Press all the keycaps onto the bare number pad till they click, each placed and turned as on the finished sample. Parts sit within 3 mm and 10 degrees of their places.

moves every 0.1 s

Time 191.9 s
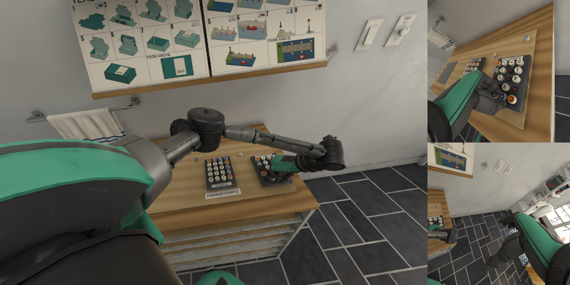C541 R584499291500600500569500573096t515488623i521606624m504606625r487607622l472604602e599498208 L553620334500600500572500431008t515470625i515439626m507455564r490457558l478458552e490553326 E543534

L500496500i500498500
L500492500t500503500i500497500
L501488498499501498500i499496500m500500501r500501501l501501501
L504489495496500496500t500501500m500500502r500502504l501501503
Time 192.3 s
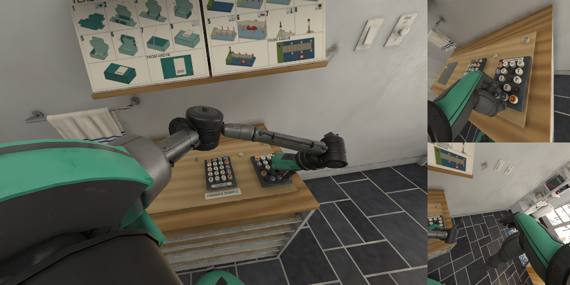C541 R584499291500600500569500573096t515488623i521606624m504606625r487607622l472604602e598498208 L553617333501600499571498430013t515473624i515435626m507455565r490458558l478459553e489552327 E543534

L506492494495500495500i500498500m500503505r500500504l500500503
L507496493495500495500m499502505r499500504l500500503
L505501494m499500503r499500503l500500503
L503507496498500498500m500500502l500500502
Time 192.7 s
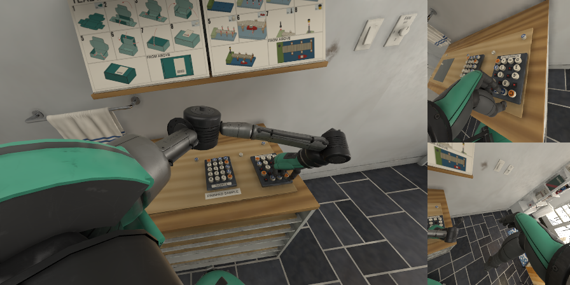C541 R584499291500600500569500573096t515488623i521606624m504606625r487607622l472604602e598498208 L556616331507600494571491431012t515472624i515433626m506457570r490458563l478459557e488552327 E543534

L501513499m500500502r500500502
L500516500m500500502l500501501
L499519499m500500502r500501501
Lm500500502r500501501
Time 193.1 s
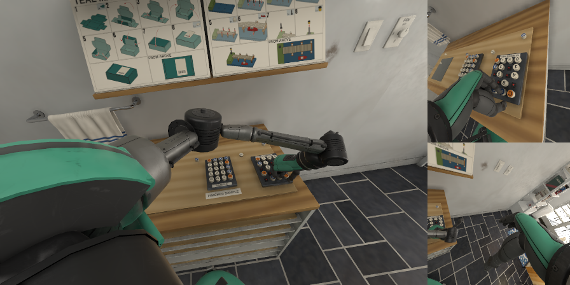C541 R584499291500600500569500573096t515488623i521606624m504606625r487607622l472604602e599498209 L556618332508600495572491431010t515472624i516438624m507457572r490459565l478460558e489553328 E543534

L501517498i499495502m500499502l501500501
Li499493502l501500501
Lr500500501
L501515497i499491503l500501501
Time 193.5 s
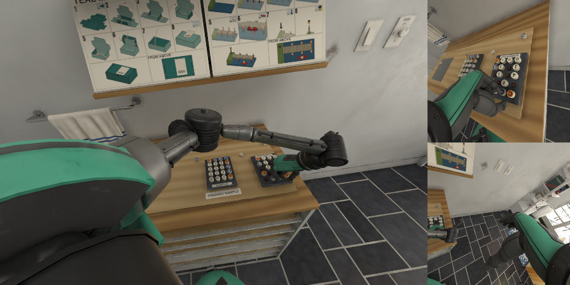C541 R584499291500600500569500573096t515488623i521606624m504606625r487607622l472604602e599498209 L556618332507600495572492431010t515472624i516438623m507456574r490459566l479460559e489553328 E543534

L501508498e500499500
L501500499i499491503
L500498502498502500500i498491503
L499497509500505501500
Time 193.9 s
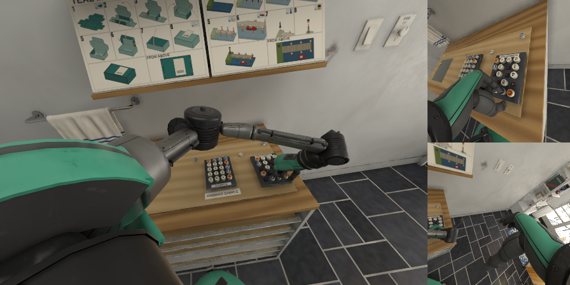C541 R584499291500600500569500573096t515488623i521606624m504606625r487607622l472604602e598498208 L556617331507600494570491430013t515472624i515432626m507456574r490459566l478461560e488552327 E543534

L497495526502514502500i499493501
L496492544503523503500i500498500
L494491562504532503500i501504499l501500500
L494492573505538502500i501506499e468481514
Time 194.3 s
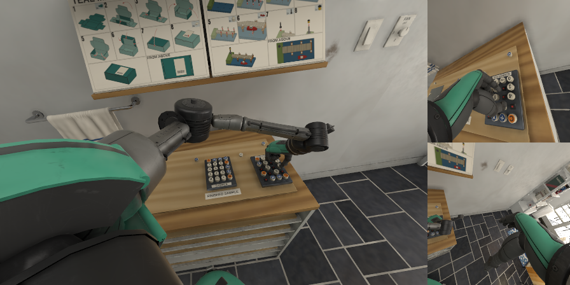C541 R584499291500600500569500573096t515488623i521606624m504606625r487607622l472604602e599498208 L555615347502600496549496413015t515472624i515429627m506456574r490459566l478461560e483548331 E543534

L492496579504541501500e463484513
L492500578503541500500e464490510
L492505569502536499500i500501499e471497506
L494507557501530499500
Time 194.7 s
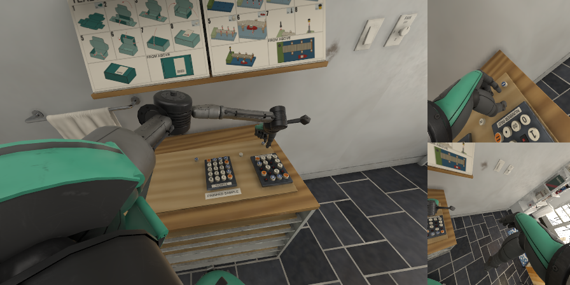C541 R584499291500600500569500573096t515488623i521606624m504606625r487607622l472604602e599498208 L552615379500600499492499400012t515472624i515434625m506456574r490459566l479461560e470543335 E543534

L496507538501520499500
L498505520501511499500
L500503507
hold
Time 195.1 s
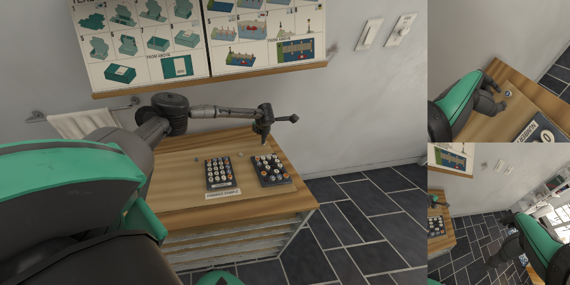C541 R584499291500600500569500573096t515488623i521606624m504606625r487607622l472604602e598498208 L551617388500600500478500402012t515472624i515434625m506456574r490459566l479461560e468544335 E543534

hold
hold
hold
L503509506
L506518511
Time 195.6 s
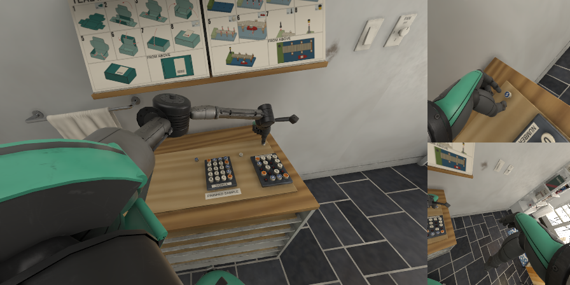C541 R584499291500600500569500573096t515488623i521606624m504606625r487607622l472604602e599498208 L552619389500600500478500402012t515472624i515434625m506456574r490459566l479461560e469545335 E543534

L506522510
L504519506
L501514502
L500509500
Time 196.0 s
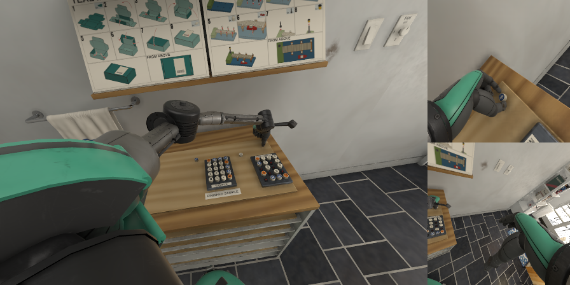C541 R584499291500600500569500573096t515488623i521606624m504606625r487607622l472604602e599498208 L554626391500600500478500402012t515472624i515434625m506456574r490459566l479461560e474549333 E543534

hold
Lt500501500
hold
L499505500
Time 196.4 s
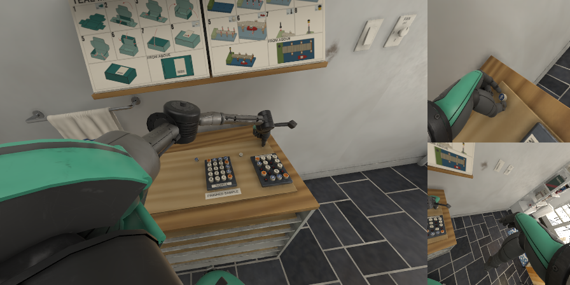C541 R584499291500600500569500573096t515488623i521606624m504606625r487607622l472604602e599498208 L554626391500600500478500402012t515473624i515434625m506456574r490459566l479461560e474550333 E543534

Lt500499500
Lt500495499i500503499m500500499r500500499l500500499
Lt501491498i501508498m500500497r500500497l500500497
Lt501490498i501509498l501500497
Lm500500497r500500497
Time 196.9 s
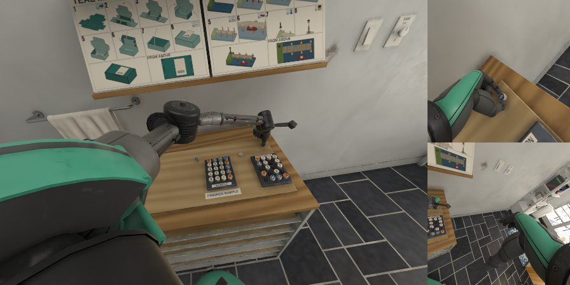C541 R584499291500600500569500573096t515488623i521606624m504606625r487607622l472604602e599498208 L554626391500600500478500402007t515470624i516440624m507456571r490460564l479461557e474550333 E543534

Lm500500497r500500497l501499497
L499503501i500502500m500500497
L500502499t501491498i500503499m500500497r500500497l500500498
Li501504499m500500497r500499497l500500498
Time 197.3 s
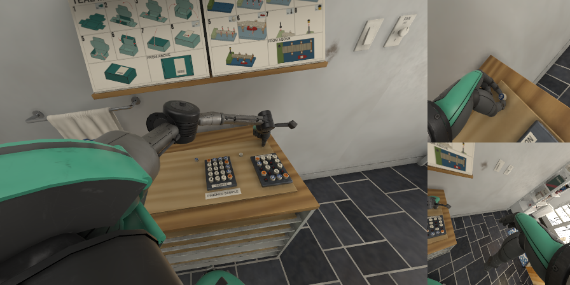C541 R584499291500600500569500573096t515488623i521606624m504606625r487607622l472604602e599498208 L554626390500600499478500402006t514469624i516439624m507456567r490460560l479460554e474550333 E543534

L500501499t501490498i501506498m500500497l500500498
Lt502491498m500500497r500499497l500499498
Lm500500497l500499498
L500498501i501507498m500499498r500499498
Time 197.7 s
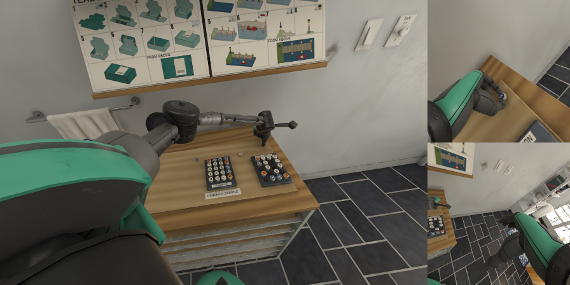C541 R584499291500600500569500573096t515488623i521606624m504606625r487607622l472604602e599498208 L554626390500600500478500402006t514468624i516439624m507456564r490459557l478459552e473549333 E543534

L500492501l500499499
L499488499r500499499
L498488494500502500500t501495499i501504499r500499499
L495487484500505500500t501498500i500501500m500500501r500500501l501500501e483489505
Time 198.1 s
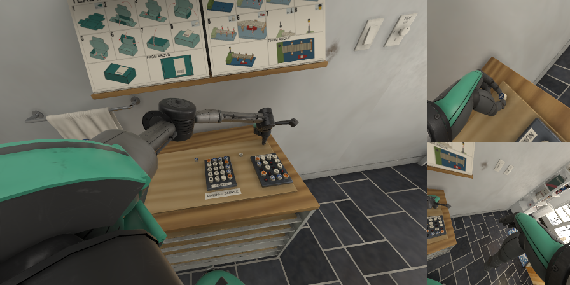C541 R584499291500600500569500573096t515488623i521606624m504606625r487607622l472604602e598498208 L553622389500600500476500403006t515468624i516439624m507455563r490457556l478459551e471548334 E543534

L491483471500509500500m500500502r500500502l501501502e471485506
L486480456500513500500m500501503e460484506
L483481444499517500500t500497499i500504499r500500502e454486503
L481487437499520500500t500496499i501505499r499500500e455490500
